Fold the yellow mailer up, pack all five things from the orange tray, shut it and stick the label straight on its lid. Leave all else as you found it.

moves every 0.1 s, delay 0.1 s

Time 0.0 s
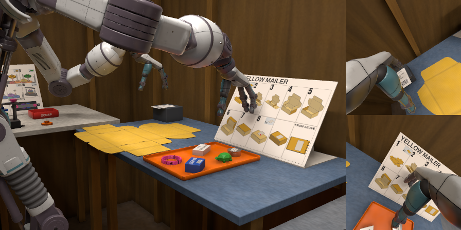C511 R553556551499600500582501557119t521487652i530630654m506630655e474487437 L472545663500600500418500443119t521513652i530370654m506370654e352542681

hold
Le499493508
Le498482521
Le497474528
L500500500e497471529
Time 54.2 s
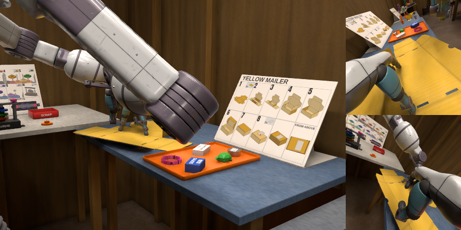C511 R440565558494595529492470595029t525524633i525592635m508554593e496536416 L453589611491599486417500555087t523516651i522370652m509446593e340495606

R496513505501518498500 Li499502500
R497513505502518498500 Lt498495501i499504501
R497513504502518498500 Lt498495502i499507502
R497513504502518498500 Li499509503
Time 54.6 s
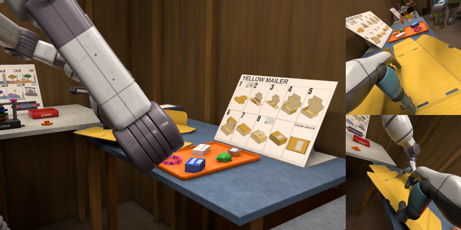C511 R438570559502595531514469594029t524524633i525593635m508554593e483547415 L453589611491599486416500555088t522516651i522370652m509446593e340495606

R497513504502515497500 Lt498493502i500511503
R496513504501510497500 Li500512503
R497509504501506498500 Li500514503
Lt497492503i500515504
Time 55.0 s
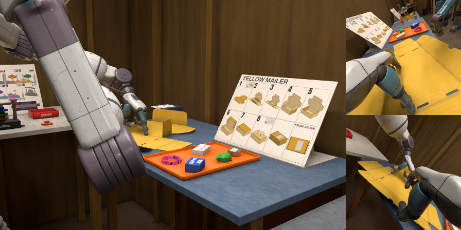C511 R437576561511594532533466588029t524524633i525593635m508554593e464558415 L453589611491599485416501555087t522516651i522372653m509446593e340495606

Li500516504
Lt497490503
hold
Lt497490503
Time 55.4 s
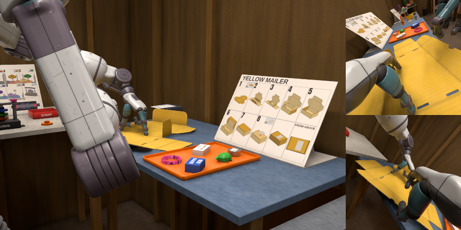C511 R437576561512594532534465588029t524524633i525593635m508554593e463559415 L453589610492599485416501555086t522516651i522373653m509446593e339495606

Lt497489503
hold
Lt497488503
Lt497487503
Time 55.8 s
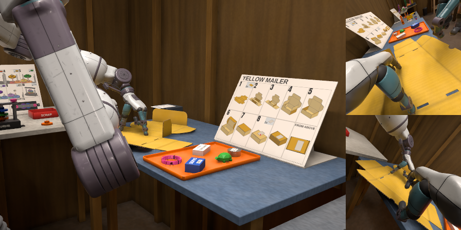C511 R437576561513594532534465588029t524524633i525593635m508554593e463559415 L453588611492599485416501555087t521516651i522373653m509446593e339495606

hold
Lt497486503
hold
Lt498485504
hold
Lt498484504
hold
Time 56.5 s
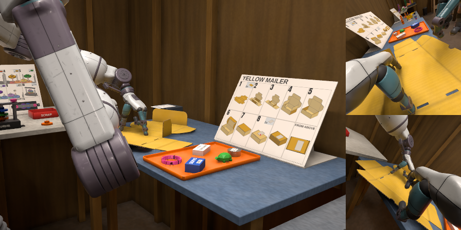C511 R437576561513594532534465588029t524524633i525593635m508554593e463559415 L453588611491599485416501555086t522515651i522373653m509446593e339495606

hold
Lt498484504
hold
hold
Lt497484504
L498514500
hold
Lt497484504
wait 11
Lt496484503i499515503
hold
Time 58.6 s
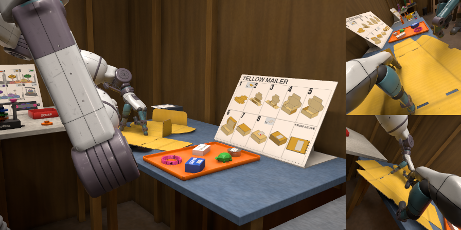C511 R437576561513594532534465588029t524524633i525593635m508554593e463559415 L453588611491599485416501555084t522514652i522373653m509446593e340495606

hold
hold
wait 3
Lt498484503
hold
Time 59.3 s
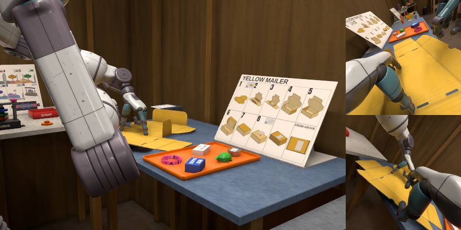C511 R437576561513594532534465588029t524524633i525593635m508554593e463559415 L453588611491599486416500555083t521514652i522373653m509446593e339494606

Lt498484504i500515503
hold
hold
R501504501
R500517500506501498500 L498516500
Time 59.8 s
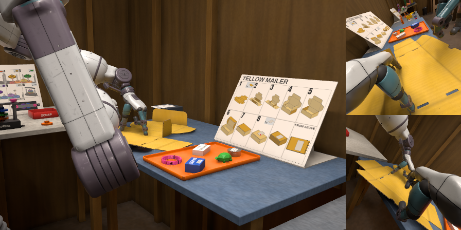C511 R437576561513594532534465588029t524524633i525593635m508554593e463559415 L453588611491599486416500555082t521512652i522374653m509446593e340495606

R499529499512501496500e481502471 L498517500t498486503
R499531499512500495500 Lt497486503
R502523503510500496500 Lt497486503
R506512509509500497500
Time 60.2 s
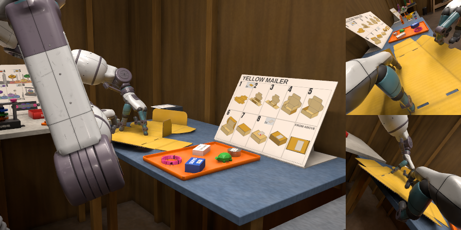C511 R437586561518587547532450580029t524524633i525593635m508555593e455560405 L453588611491599486416501555082t521513652i522374654m509446593e340495606

R508503512509500497500 Lt498486503
R509490513508500497500
R508482512506500497500 Lt497487503
R510478514504500498500e509499510 L497517500i499514503
